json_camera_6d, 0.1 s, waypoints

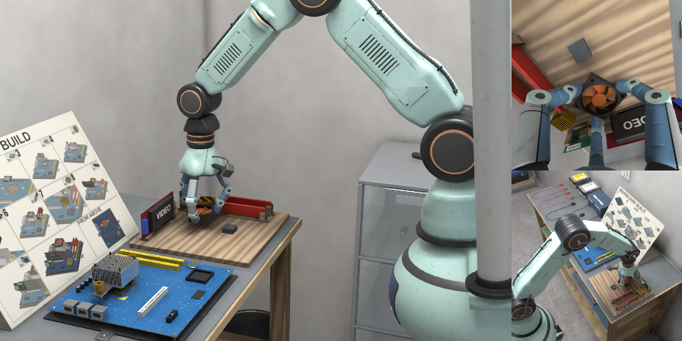R -119 87 1459, -1 94 33, -97 7 -22, 58, tips 0 -31 145, 35 19 146, -35 19 146. Base. Camera 605, 0 -95 -32
{"arm": {"position": [-0.119, 0.087, 1.459], "rotation": [0.229, 0.322, -0.919, -0.973, 0.069, -0.219], "gripper": 0.058, "thumb": [0.000, -0.031, 0.145], "index": [0.035, 0.019, 0.146], "middle": [-0.035, 0.019, 0.146]}, "base": [0.000, 0.000, 0.000]}

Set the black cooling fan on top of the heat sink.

{"arm": {"position": [-0.123, 0.070, 1.444], "rotation": [0.200, 0.329, -0.923, -0.980, 0.060, -0.191], "gripper": 0.043, "thumb": [0.000, -0.007, 0.135], "index": [0.001, 0.001, 0.130], "middle": [0.000, 0.002, 0.130]}, "base": [-0.001, 0.000, 0.000]}
